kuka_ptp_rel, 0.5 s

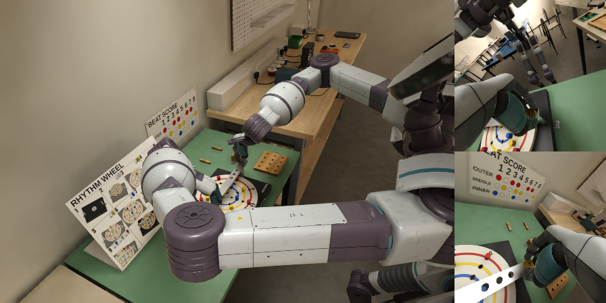R joints 116 41 -101 118 55 -102 126, 675 -153 136, 0 1 -100, 66 -75 -1, 16, tips 21 40 152, 35 77 154, 8 76 154. L joints 119 36 -104 85 127 -91 -116, 680 148 135, 1 -2 -100, 94 35 1, 17, tips 23 -40 152, 34 -77 154, 8 -78 154. Torso joints 445. Base. Camera 246 748 923, 39 -70 -60, -89 -46 -4

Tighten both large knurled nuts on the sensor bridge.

R: PTP_REL {A1 3.21, A2 -3.23, A3 -3.86, A4 -3.12, A5 7.18, A6 -1.71, A7 11.38}
R: GRIP(1.0)
R: SET_thumb({thumb_x -0.2, thumb_y -1.7, thumb_z 1.0})
R: SET_index({index_x 0.1, index_y 1.5, index_z 0.5})
L: PTP_REL {A1 1.60, A2 -5.26, A3 -2.71, A4 0.49, A5 -8.47, A6 -10.52, A7 -23.79}
L: GRIP(1.7)
L: SET_thumb({thumb_x -1.1, thumb_y -1.5, thumb_z -0.2})
L: SET_index({index_x -0.9, index_y 1.1, index_z -0.1})
SET_torso({t1 1.1})
